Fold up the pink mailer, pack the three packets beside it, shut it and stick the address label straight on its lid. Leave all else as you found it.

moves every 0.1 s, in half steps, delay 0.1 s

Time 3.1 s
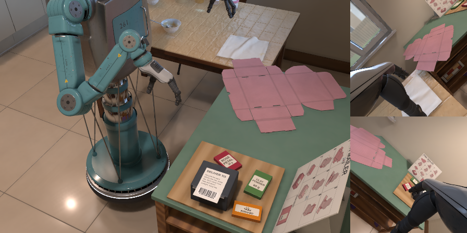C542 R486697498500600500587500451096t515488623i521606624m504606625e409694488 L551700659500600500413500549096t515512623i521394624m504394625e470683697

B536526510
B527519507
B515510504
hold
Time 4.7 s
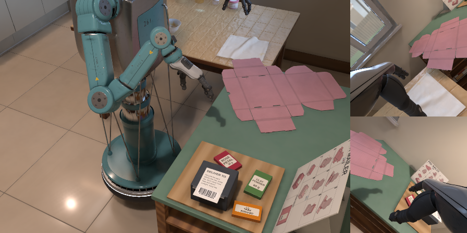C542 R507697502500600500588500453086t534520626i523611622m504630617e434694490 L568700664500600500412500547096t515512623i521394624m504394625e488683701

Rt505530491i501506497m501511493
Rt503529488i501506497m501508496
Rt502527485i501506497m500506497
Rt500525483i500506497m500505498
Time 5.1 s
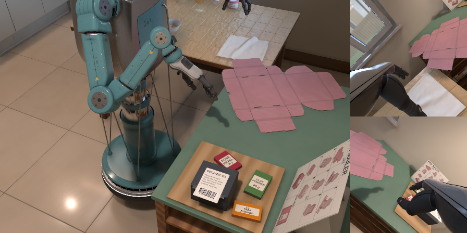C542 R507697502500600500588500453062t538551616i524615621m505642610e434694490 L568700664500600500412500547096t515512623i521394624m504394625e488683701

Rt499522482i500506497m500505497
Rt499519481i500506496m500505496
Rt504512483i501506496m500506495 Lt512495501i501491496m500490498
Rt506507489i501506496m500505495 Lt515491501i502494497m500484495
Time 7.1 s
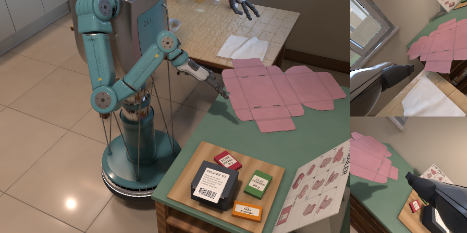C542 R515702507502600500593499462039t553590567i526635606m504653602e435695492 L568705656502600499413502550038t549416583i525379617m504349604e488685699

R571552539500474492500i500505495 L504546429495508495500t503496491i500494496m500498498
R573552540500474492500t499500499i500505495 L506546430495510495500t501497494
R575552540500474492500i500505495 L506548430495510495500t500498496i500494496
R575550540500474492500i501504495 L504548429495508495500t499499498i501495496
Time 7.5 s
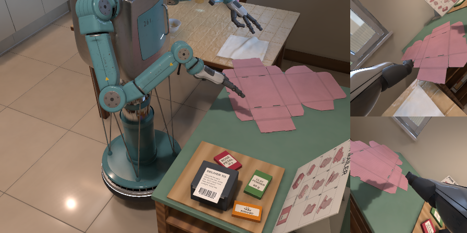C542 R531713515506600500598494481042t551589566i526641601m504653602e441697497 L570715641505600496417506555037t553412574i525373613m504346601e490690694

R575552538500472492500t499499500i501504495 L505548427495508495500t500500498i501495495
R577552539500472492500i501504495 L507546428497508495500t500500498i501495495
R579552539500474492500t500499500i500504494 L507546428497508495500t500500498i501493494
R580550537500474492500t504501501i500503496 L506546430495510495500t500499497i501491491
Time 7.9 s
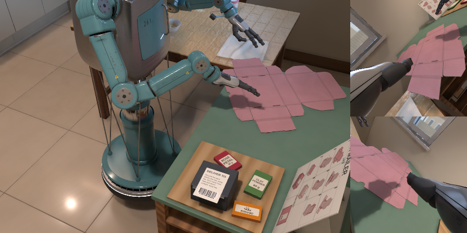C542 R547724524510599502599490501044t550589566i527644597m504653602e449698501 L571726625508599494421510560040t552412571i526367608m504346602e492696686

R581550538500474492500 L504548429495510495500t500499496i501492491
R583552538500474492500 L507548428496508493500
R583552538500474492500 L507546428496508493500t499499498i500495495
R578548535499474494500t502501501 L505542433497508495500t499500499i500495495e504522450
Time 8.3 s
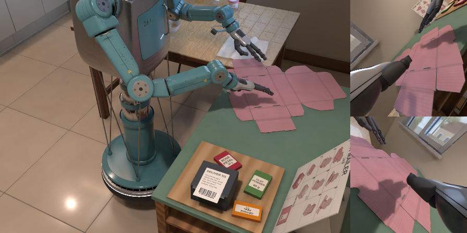C542 R565736532514599504597485520043t554590568i527645596m504653602e462695507 L573736609512599490425515565042t552411567i526360602m504346602e494702676

R550528522t503501501 L504528458497506497500i500496494
R519508509501496496500 Lt499500499
Rt499500500 Lt499500499i501497496
L498498501i501496494
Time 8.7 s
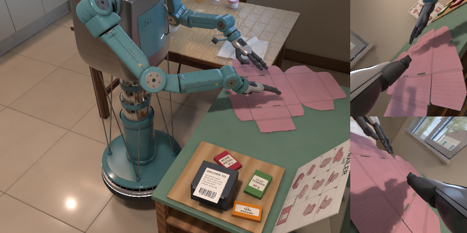C542 R573741536516598505594483529043t557591569i527645595m504653602e473690512 L574741602513598488428518567043t551411566i526358599m504346602e495705669

Rt499500500 Lt499501500
Lt500501500i500497496
R499518498t502500500 L500518500t504499501
R497550497t503500500 L497548497
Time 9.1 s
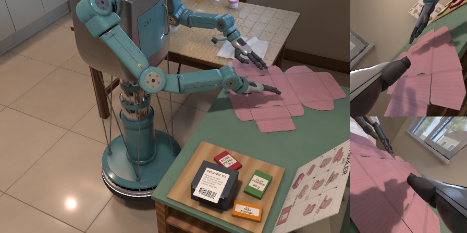C542 R573741536517598505594482529043t556592568i527645595m504653602e473690512 L573741602513598488428518567045t550411566i527355596m504346602e495705670

R496560499 L495560497i500499498
R498544500t499500500 L496546499t502499501
R500528500t497500500 L500530500t502500501
R500524500t498500500 L500524500t503499501
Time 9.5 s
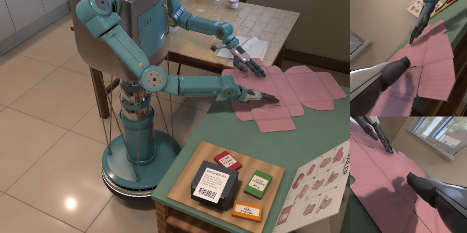C542 R573752536517598505594482529043t557591568i527645595m504653602e474691516 L573752602513598488428518567042t555409568i527356597m504346601e493705668

R500520500 L500518500i501497496
Rt501500500m500498503 Lt499500500i501496494m500503503
Rt502500500i500501498m500496506 Li501496494m500505506
Ri501504494 Li501496494m500508509
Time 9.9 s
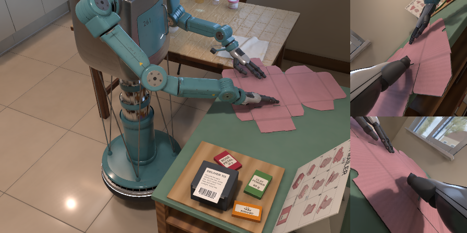C542 R573754536519598506594481529044t556591568i527646595m504656598e474691516 L573753602514598487428519567044t556408568i527355595m504344599e493705668

Rt499500499m500492509 Lt501500500m500508510
R500508500 L500508502i500498497m500509510
R500512500t498500500i500501499m499495506 L500512502t503500501i500500499m500510511
R490514498t500500501i500499501m499494506 L494514501i500500501m500509510
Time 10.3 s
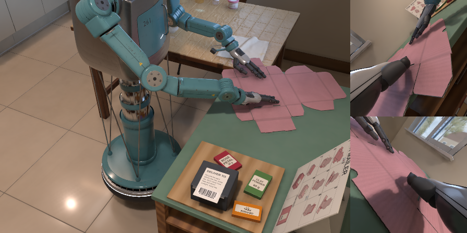C542 R573753536519598506594480529045t556592568i528648591m504655600e474691516 L573753601515598486428520566044t557409568i527353593m504346601e493706668

R470512495498502508500t501500501i500498503m499493508 L484514496505502505500t499500500m500509509
R453510491498504508500t502500501i499497504m500493508 L475512494504506507500t497500499m500507507
R437508487499506506500t502500500i499497504m501490511 L467510490504508507500t498500499i500502503m503505506
R429508485499508506500t499500500m502488513 L462510487505508505500m507507508
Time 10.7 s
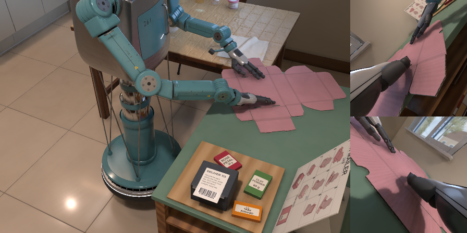C542 R565754535519598505594480527045t557592569i527646595m504656598e464696513 L570754600515598486430520568044t555409568i527354594m501344599e491706669

R423510486501508506500t498500499i500499501m503488513 L458510486505508505500t501500500m510509510
R419512485501508506500m502488512 L458508486505510505500t502500501i500499499m512509510
R417512486499508506500t500500499i501500499m501488512 L457510484505512505500t502500501i500496494m510510510
R421512487498508508500t501500500i500498501m500488512 L457510484505510505500t499500500m507510510
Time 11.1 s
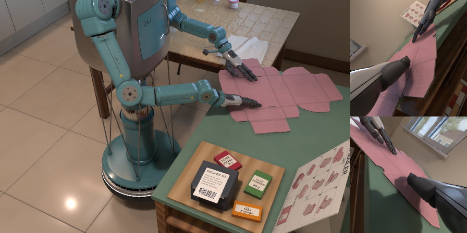C542 R552753532520598504595479522043t556592568i527645596m505655600e452701510 L563754597514598485433520571044t557409568i527355595m508344599e487706669

R424514490500508508500t503500501i500499501m500488512 L459510484505510505500m502509509
R430514492500508508500m500489511 L462510485505510505500i500500499m497510510
R440512492498506508500t499500500 L468510486505508505500i500500501m493512512
R456512494 L478510491507506506500t501500500m491512511
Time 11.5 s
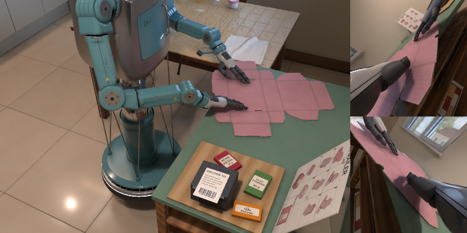C542 R538753531521598504596479516042t558592569i527644596m505654601e436704508 L555754594514598484437521575044t556409568i527354594m506345600e484705670

Rm499490511 L486510497t503500501i501500500m492510511
Li500503503m496509509
R494512499500502508500t501500500m498490511 Lt499500499m502507508
Rt503500500i500499501m497489511 Lm507510511
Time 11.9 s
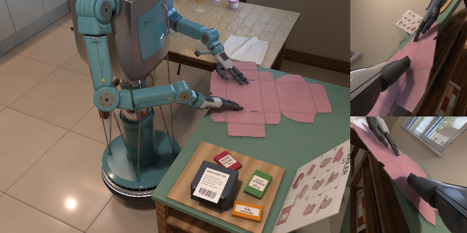C542 R534754530521598503596479516043t556592568i527644596m505655600e431705508 L553754593514598485439521576043t558409569i527356596m499345600e483705670

R495512497i500499502m497491510 Lt498500499i500501501m512509510
R484512498t499500500i499498502m496491509 L493512503i499501502m512510510
R467512498500504508500i499498503 L484512500505504505500t501500501i499502503m512511512
R452512501500506508500m498493508 L472512497505508505500t502500501m511513512
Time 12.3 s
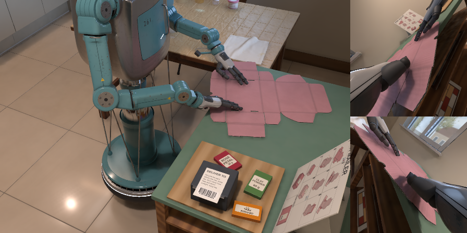C542 R533754530521598503597479515043t557592568i526644597m502655600e430705508 L553754593514598484438521576043t556408568i527356596m506345600e482705670

R441512505498508508500i501498502m501492508 L467512498507508506500t502500501i499503503m507512512
R433512507498508508500t501500500i502501498m504491509 L464512498507508506500t499500500i499503503m503506507
R426512507500508508500t502500501i504504495m507492509 L460514497507510506500i499502501m498506506
R422512508500508508500i504503495m509489511 L458512494507512506500m494504505
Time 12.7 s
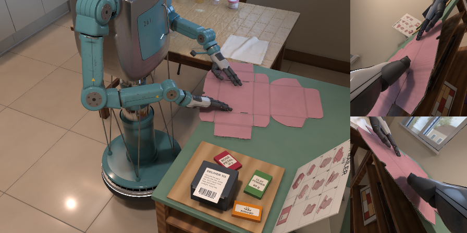C542 R521754531521598502597479510043t556592568i527645596m502655599e419705510 L547754592513598483441521578042t557408569i526357597m509345600e480705672

R422510510500508508500t499499500i502500499m509488512 L456510494507512506500i500501501m492501501
R419510512499508506500i499497503 L456510494507512506500t501500500i503501501m493502502
R419512514499508506500i497497504m503488512 L457510492507512504500t503500500i505501502m497500499
R421512514500508508500m497488512 L457508492505510503500i507503504m502500499
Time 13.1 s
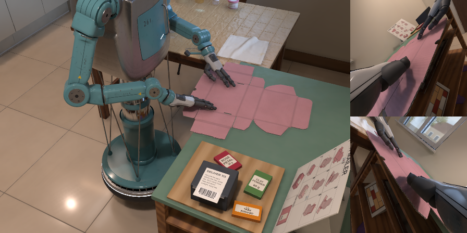C542 R505754533521598501598479504044t556591569i529645594m510655600e404703515 L539754590511598483447520582044t556408569i525356595m499343598e477704674

R423510513500508508500t501500500m491489512 L457508492505510503500t499500500i507505506m509502502e482498496
R425510511500508508500t502501500i499499502m488489511 L459508490505510503500i506506507m512507508
R434510511498508508500m488489510 L463506491505510503500i502508509m512511512
R444508509499508506500t499500500m491492508 L467508492505508503500i497506506m511510511
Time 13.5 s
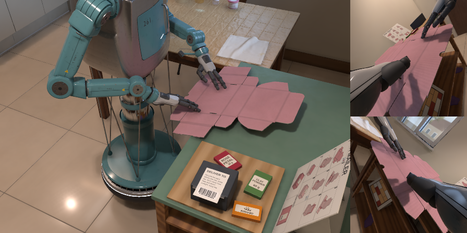C542 R490755536520598500598480498040t557591569i527644597m501649606e389697521 L531754588510598482452520585043t556408569i532359599m507342595e473703674

R455502508499506504500m497500500 L473508494505506503500t501500500i494500499m504509510
R468500507501504504500m507507494 L479508495505506503500t503500500i494495494m496506508
Rm509509492 Li496493492m488505506
R498486501t501500500i500500499 L498488501t499500500i499496496m488505506
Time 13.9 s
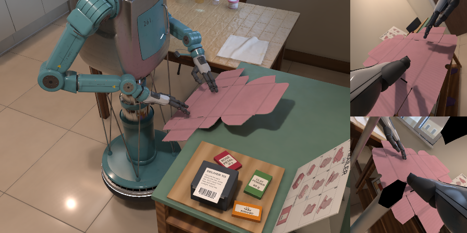C542 R481755538517598499598483495041t556591568i526643597m501651605e380693526 L525755587509598483456519588040t558408569i526358598m509349604e471702675

R500458500500500500500t502501500 L502458500m488502503
R498452500m501500499 L500452500m494498499
R498474500t499500500 L500474500m501496496
Lt501500500i501500500m506496495
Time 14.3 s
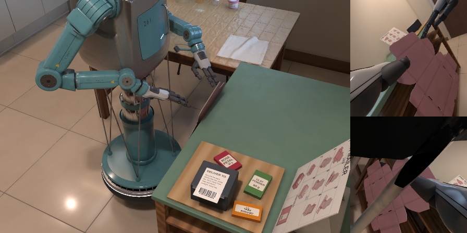C542 R481748538517598499598483495041t558592569i526643597m504653602e379691525 L525748587508598484456518588040t556408569i526356597m498350606e471702675

R502500500 Lt502500500
Lm503499498
Rt501500500 Lt499500499
Rt503500500
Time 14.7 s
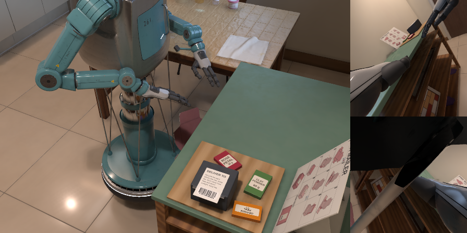C542 R481748538517599499598483495042t556591569i526643596m504653602e379691525 L526748587508598485456517588042t558408569i527357597m504347602e471702675

hold
Rt499500499
Lt501500501
Rt498500500 Lt502500501
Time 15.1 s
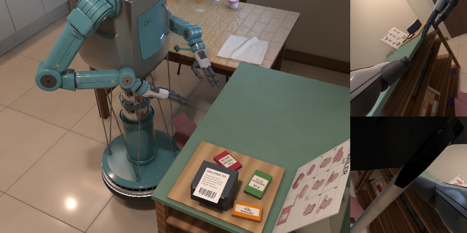C542 R481748538517599499598483495042t557591568i526643596m504653602e379691525 L526748587508598485456517588042t556408568i527357597m504347602e471702675

Lt502500501
Rt501500501 Lt499501500
Rt502500500
Rt502500500
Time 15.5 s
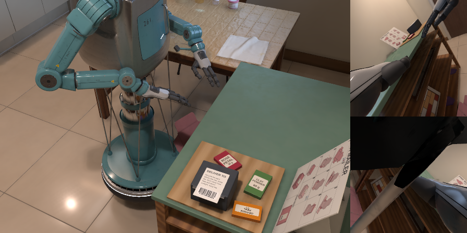C542 R481748538517598499598483495042t556591569i526643596m504653602e379691525 L526748587508598484456517588042t557409569i527357597m504347602e471702675

R491498488500502500500t499500499e493492488 L498502508500496500500t510510509i496529522m500541524
R471492458500506500500e475470467 L491506520502490500500t515529526i494554529m500565524
R452488433500508500500t498500500 L486510532501486502500t503550543i495549524
R446486424500508500500 L485512536502484500500t471565547i498530509m500530503
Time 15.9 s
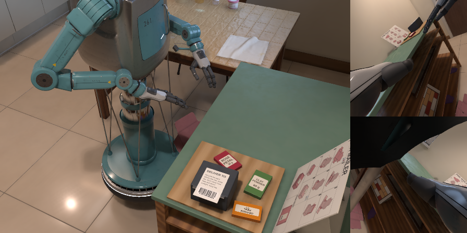C542 R476746530517598499598483491042t556592568i526643596m504653602e374685519 L524749591508599486450516585016t570433592i522401624m504403626e466701676

R447486422498508500500t501500501 L485514538502484500500t449553533i499512501m500509499
R449486422498508500500t502500501 L485514538502484500500t453537515i500505500
R447486422500510500500 L485514538502484500500t475521503
R447488422500510502500t499500499 L485512536502484500500t490511500m500501500
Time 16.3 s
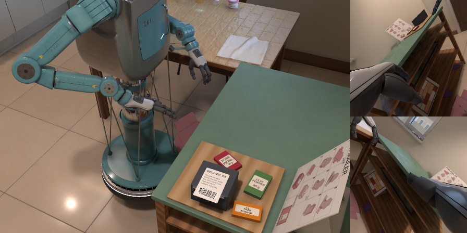C542 R466743515518598498597482486042t557592569i526643596m504653602e368674512 L521751598509599488442515580058t522486625i521412625m504412625e459697678

R446488424498510501500 L487512536502484500500
R446486424498508500500 L487514536502482500500t495502499
R454488434500508500500 L486512532502486500500t498501499
R476494463t501500501 L492506517
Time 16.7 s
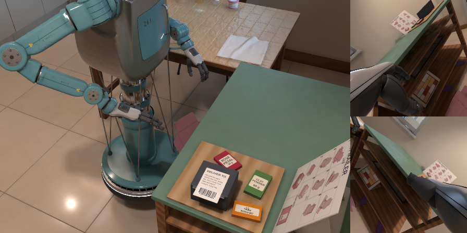C542 R454740499518598497596482480041t556592568i526643596m504653602e362659507 L518754606510599490432514572066t515493624i521413625m504413625e449693678

Rt503500501 L499502506500498500500t501500500
hold
R500500500t499500500
hold
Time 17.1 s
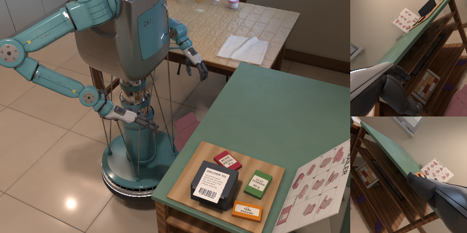C542 R453740496517598497596483478042t558592569i526643596m504653602e362656506 L518755607510599490431514571066t515494624i521413625m504413625e447691678

hold
Re498506510 L499500498
Rt501500500
R498502500t503500500
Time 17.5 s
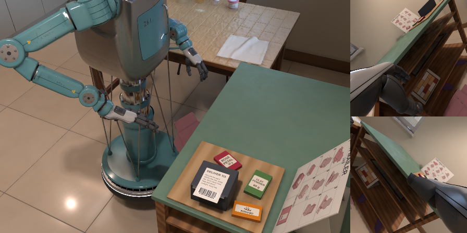C542 R452740496517598497596483478041t556592568i526643596m504653602e361656507 L518755607510599490431514571066t515494624i521413625m504413625e447691678

hold
Rt499500500
R500500502
L501504502500498500500e505500505
L506512510498494500500e503498505
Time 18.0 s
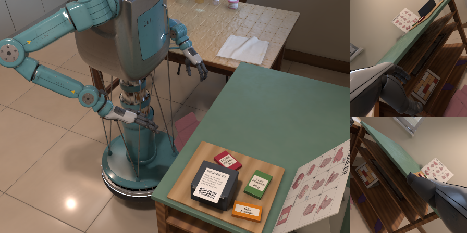C542 R452740496517598497596483478041t557592568i526643596m504653602e361656507 L518754607510599490431514571066t515494624i521413625m504413625e447691678

Rt501500500 L510526519497486495500e496496501
Rt503500500 L510540529496480493500e488494497
L505550538492478492500e484492496
Rt499499500 L496556544488478491500e481490495
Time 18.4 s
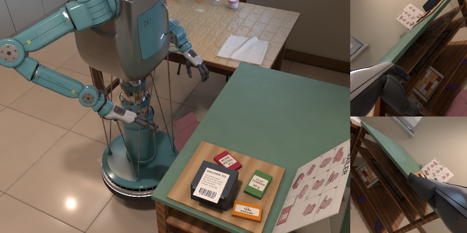C542 R452740496517598497596483478041t557592568i526643596m504653602e361656507 L519760611514598489425517564066t515494624i521413625m504413625e446690678

L481558547484482490500e479488495
L461558544481488493500
L442552538480494499500e479488493
Rt501500500 L429544532478500505500e481488493
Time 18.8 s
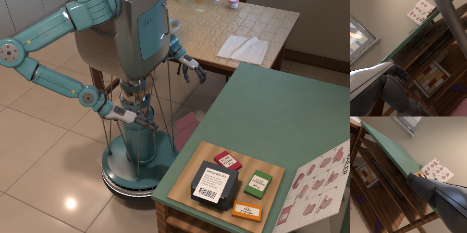C542 R452740496517598497596483478042t556591568i526643596m504653602e361656507 L516772620521596480419529551066t515494624i521413625m504413625e442688677

Rt502501500 L420536524477504509500e482490496
L422528518479504511500e486492497
Rt499500499 L433520513483504512500e490494498
L455510508488504509500e494496499
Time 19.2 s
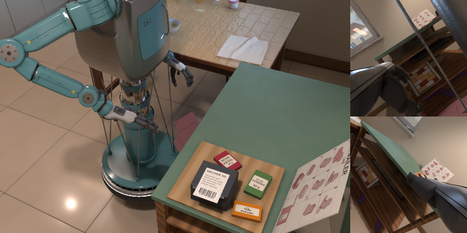C542 R452740496517598497596483478042t558591568i526643596m504653602e361656507 L499780625516592465418532547066t515494624i521413625m504413625e438686676

Rt498500500 L477504503
L492502500498502501500
Rt501500501
Rt502500501 L502500500
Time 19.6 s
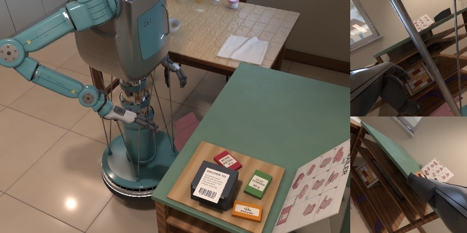C542 R452740496517598497596483478042t556591568i526643596m504653602e361656507 L492781626511590459418532547066t515494624i521413625m504413625e437685676

hold
Rt499500499
hold
R500506500t498500499 L500506500
R500516500e501516502 L500516500e507514504
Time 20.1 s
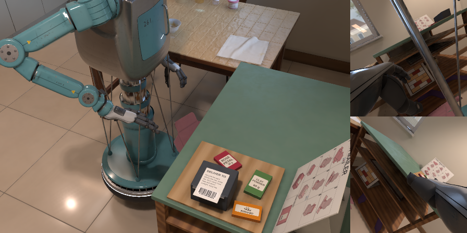C542 R452740496517598497596483478042t556592568i526643596m504653602e361656507 L493781626511590459418532547066t515494624i521413625m504413625e438685676

R500530500t501500501e503528505 L500528500e508526508
R500540498t503500501e503538507 L500540500e511536507
R500548500500500502500e504544509 L500548502e512540503
R500556500t499500500e506550510 L498556500500500502500e515546497
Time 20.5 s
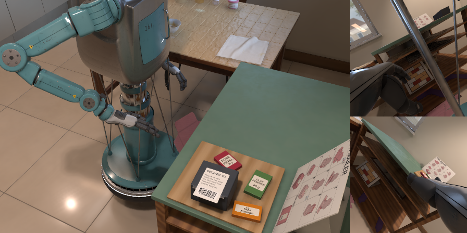C542 R452746496517598497596483478042t557592568i526643596m504653602e362662508 L493787626511590459418532547066t515494624i521413625m504413625e440690677

R500554500e506548510 L500554500e513546497
R500546500e504542509 L500546500e511540498
R500542500e504538507 L500542500e508536500
R500546500t501500500e506540508 L500546500e511540498
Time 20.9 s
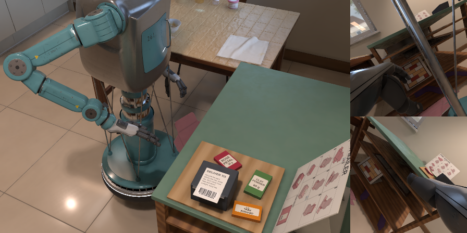C542 R452758496516599496596483479041t556592568i526643596m504653602e363674511 L492800626510591459417531547066t515494624i521413625m504413625e443702676

R500546500t503500500e506540510 L500546500e511540496
R500540500e506536510 L500540500e509536498
R500542500t499500500e506536508 L500542502502500500500e509536498
R500544500e508538508 L500544500e511538496
